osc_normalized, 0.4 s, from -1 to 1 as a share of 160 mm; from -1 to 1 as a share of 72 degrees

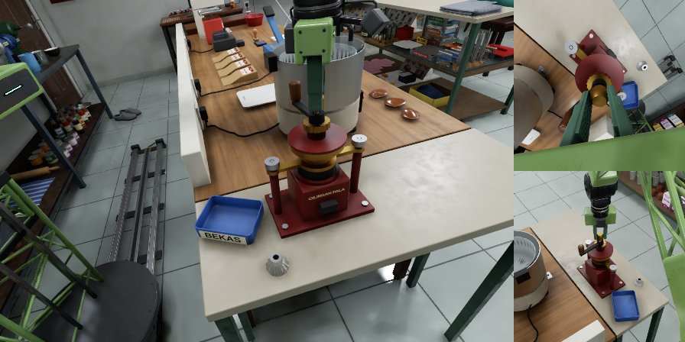R 862 -47 245, 0 0 -100, -27 -96 0, 26. Base. Camera 788 -480 461, -8 78 -62, 99 0 -13

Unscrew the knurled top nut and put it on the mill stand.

[0.014, -0.005, 0.070, 0.000, 0.000, -0.003, 0.65, 0.000, 0.000, 0.000]
